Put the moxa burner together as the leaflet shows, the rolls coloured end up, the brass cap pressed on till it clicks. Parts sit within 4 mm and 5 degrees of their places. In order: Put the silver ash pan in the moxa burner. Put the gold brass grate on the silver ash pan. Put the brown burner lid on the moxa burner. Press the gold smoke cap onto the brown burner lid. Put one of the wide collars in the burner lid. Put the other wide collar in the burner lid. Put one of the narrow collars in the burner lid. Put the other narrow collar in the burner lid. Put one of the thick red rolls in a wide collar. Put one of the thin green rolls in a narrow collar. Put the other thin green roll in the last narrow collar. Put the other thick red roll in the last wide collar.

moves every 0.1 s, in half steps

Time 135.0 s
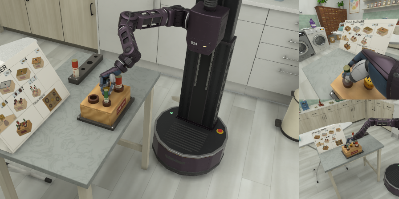C539 R463708516495573432400497504006t513524605i513548606m505538553r491536547l482535543e482672612

hold
hold
hold
R502496501t500507499i501493498
R502494501t499500500i500499500
R502492501t500498500i500502500
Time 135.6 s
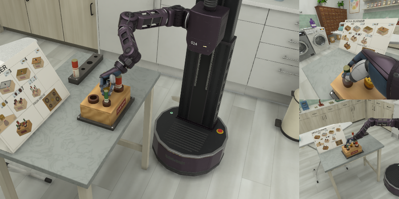C539 R463709516495573432400497504007t513523605i513549606m505538553r491536547l482535543e482672612

R503490502t500496500i499504500
R502484508t500491499i499513499m500500502r500500501l500500501
R498476518t500480499i500524499m500499504r500499504l501497503
R491464537t500486499i500520499r500499503l500499503
R479458557m500499506r500499505l500499505
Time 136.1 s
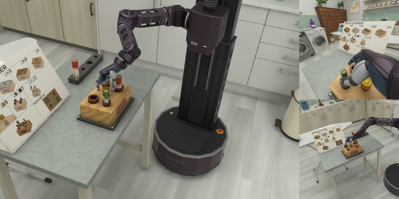C539 R462704519495573432400497504033t513507605i512570606m505537556r491535550l482533545e480670615

R465460577t500499500i500503500m500500505r500499504l500500504
R452472590498502499500m500500505r500499504e465486589
R446478596l501499502
R445482598499502497500
R445486598501502498500r500500501
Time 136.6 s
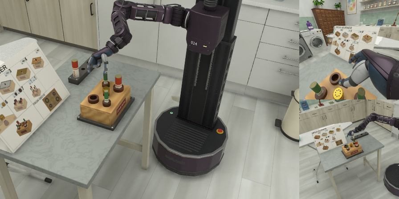C539 R450697541494572431400498506036t513506605i512573606m505536562r492534555l482533550e472667637

R443490597
R443496597500502500500
R443500597498502499500
R445510598
R445520598498502499500
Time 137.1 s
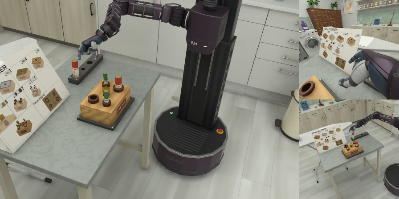C539 R436697565494572430400499507036t513506605i512573606m505536562r492534556l482532550e470672661

R447530594
R446536591501504498500
R447540590
R450544586500502500500
R457540574498502499500
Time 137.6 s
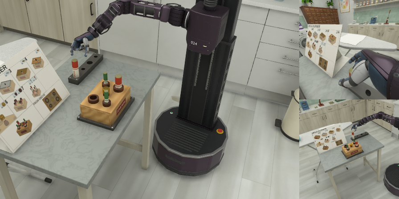C539 R422706588493572430400499509036t513506605i512573606m505536562r492534556l482532550e474679680

R467534557
R483518532
hold
R503500499
hold
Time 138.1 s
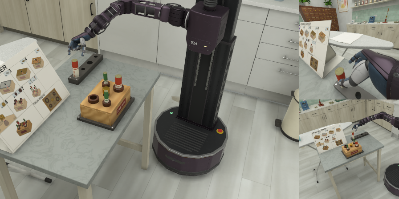C539 R417711596493571430401500510036t513506605i512573606m505536562r492534556l482532550e476680685

hold
hold
hold
R501498498
hold
R502500497
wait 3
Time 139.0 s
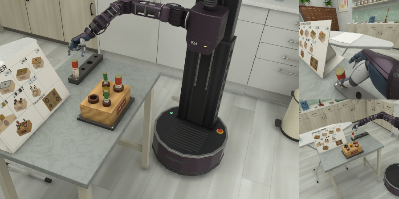C539 R417711596493571430401500510036t513506605i512573606m505536562r492534556l482532550e476680684

R501512487t500504500i500497500
R498526476
R498532468t500504500i500497500
R500530474t500504500i500496500
R501522479t499504500i500496500
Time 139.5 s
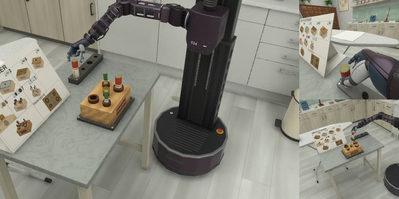C539 R417717590493571430400500510029t513511605i513569606m505536562r492534556l482532550e474680680

R501514487t499504500i500496500
R501506494t500504500i500495500
R502502497t500504500i500495500
Rt500504500i500494500
Rt500504500i500494500
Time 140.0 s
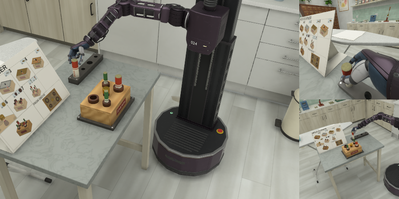C539 R417719589493571430401500510021t513516605i513562606m505536562r492534556l482532550e473680678

Rt500504500i500494500
Rt500504500i500493500
Rt500505500i500495500
Rt500504499i500495498
Rt501509498i502491497m500500498r500500498l500501499
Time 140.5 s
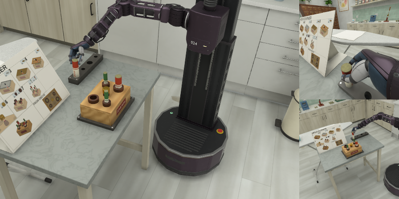C539 R417719589493571430401500510015t512518605i512557606m505536562r492534556l482532550e473680678

Rt501513497i502487496m500500497l500500498
Rr500500497l501500498
R502492501m500500497l501500498
R503480499m500500497r500500498l501500498
R504462498t501513497r500500498l500500498
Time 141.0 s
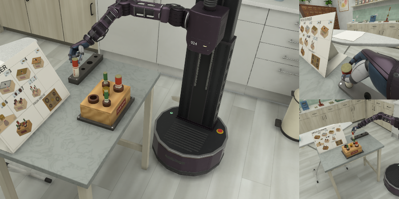C539 R417717589493571430401500510014t513519605i513556605m506537558r492534552l483533547e473680678

R504440493m500500497r500500498l500500498
R513424480
R522414457500498500500m500500497r500500498l500500498e494476471
R530414439e491466457
R533414431500498500500
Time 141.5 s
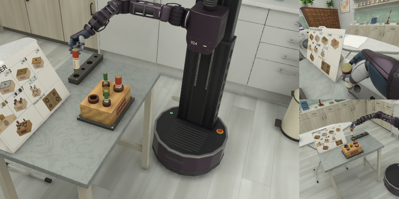C539 R421698580494571430400500509014t513519604i513556605m506537554r492533549l482533544e472675673

R538420427500498500500m500501499r500501498l500501499
R542430420500496500500
R543446414499496502500
R547462404499496502500
R548480403500496500500
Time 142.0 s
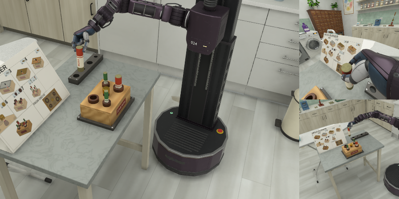C539 R431684559496571430400500506015t513519604i513556605m506537553r492534548l482534544e471667656

R550494399500496500500
R552504400
R553512399499496502500
R549516404e523490413
R548520405500496500500
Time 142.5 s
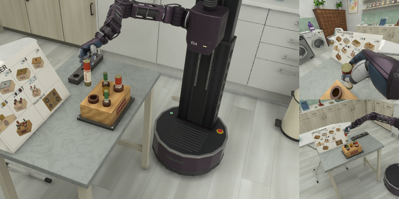C539 R443686533498571430400500503015t513519604i513556605m506537553r492534548l482534544e474663633

R543518418
R534516436499498502500
R521508461499498502500
R511502486
hold
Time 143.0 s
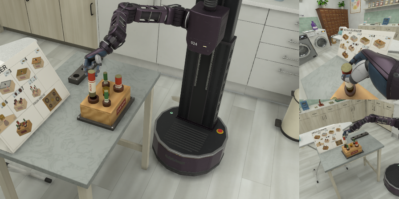C539 R449689521499571430400500501015t513519604i513556605m506537553r492534548l482534544e479664620

hold
hold
R503498499
hold
R502500501501500498500
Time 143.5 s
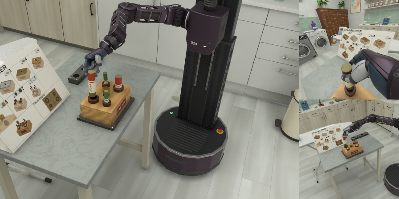C539 R449689521499571430400500501015t513519604i513556605m506537553r492534548l482534544e479664620

R502502501502498497500
R503506499500496496500
R503512499
R502518501
R502520501
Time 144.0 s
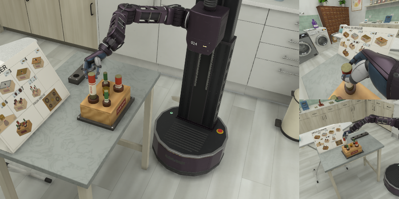C539 R449693521502571430400502499015t513519604i513556605m506537553r492534548l482534544e479665620

R502524501
R503532502
R503540502
R502544501
R502546501
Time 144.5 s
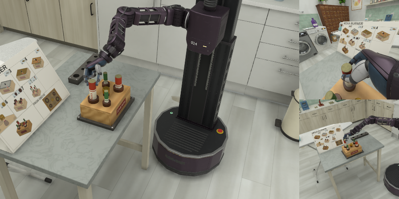C539 R448702521502572430400502499015t513519604i513556605m506537553r492534548l482534544e478669620

R502540501
R503534502
R503524502
R504516500
R503504499
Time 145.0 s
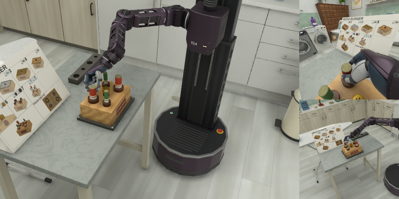C539 R449709521502571430400502499015t513519604i513556605m506537553r492534548l482534544e478673620

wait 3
R502496501t501509498i501491498r500501500l500501500
R502494501t500503499i500497499
R502492501t500499500i500501500r500499500l500499500
R502490501t500497500i500503500r500499500l500499500
R503484507t500495500i500505500
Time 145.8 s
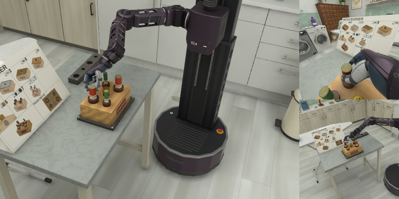C539 R448708521502572430400502499018t513518604i512558605m506537553r492534548l482534543e478673620

R503474511t500485500i500516500m500499504r500500502l500500501
R504454516t500489500i500513500m500500505r500501504l501499504
R506438520m500500505r500500504
R518426532t500499500m500500505
R532426543502502501500m500499504r500500502
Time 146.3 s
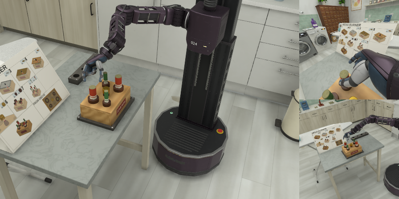C539 R449697526502571430400502499036t512506604i512573605m506537559r492534552l482533547e476668625

R548440560501502503500l500500502e488464554
R558458570501502503500r500500502
R554474568501502503500m500500501
R542482554r500500502l500500501
R524490529
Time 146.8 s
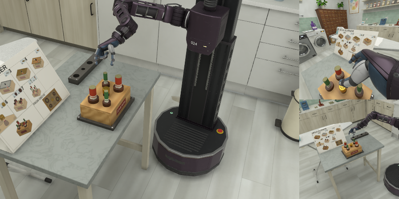C539 R461687541499571430400500502035t512506605i512573605m506536562r492534554l482532549e473662638

R513496510l500500501
R504500500
R503500499502500501500
hold
hold
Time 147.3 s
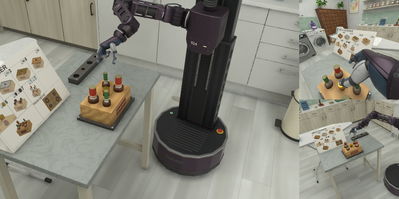C539 R462686542499572431400500502035t512506605i512573605m506536562r492534555l482532550e473662639

hold
hold
hold
hold
hold
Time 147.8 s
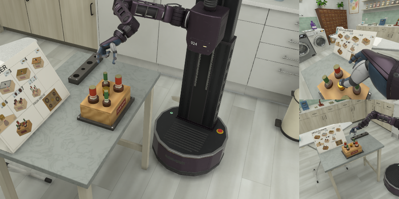C539 R462686542499572431400500502035t512506605i512573605m506536562r492534555l482532550e473662639

hold
hold
hold
hold
hold
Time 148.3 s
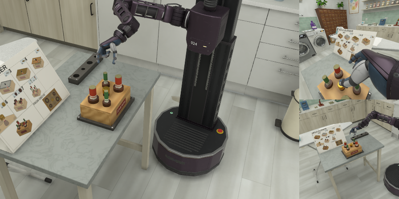C539 R462686542499572431400500502035t512506605i512573605m506536562r492534555l482532550e473662639

done
